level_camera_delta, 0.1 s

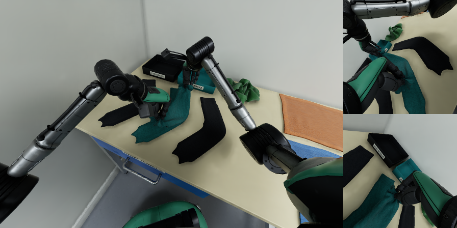R 82 345 483, 0 100 1, 6 -1 100, 0, tips 16 36 125, 21 50 126, 4 47 125, -12 47 122, -27 49 110. L -24 344 283, 1 100 3, -79 2 -61, 0, tips 15 -37 124, 21 -50 126, 5 -48 126, -12 -47 122, -28 -49 110. Base. Head -15 40. Camera 1248, 3 76 65, 100 -5 0

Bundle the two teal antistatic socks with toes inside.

R495512502500500500500t505542476i497474487m501489493r500500500l500501500 L495512502500500500500t506459476i497525487m500513492r500500500l500500500 B500500500
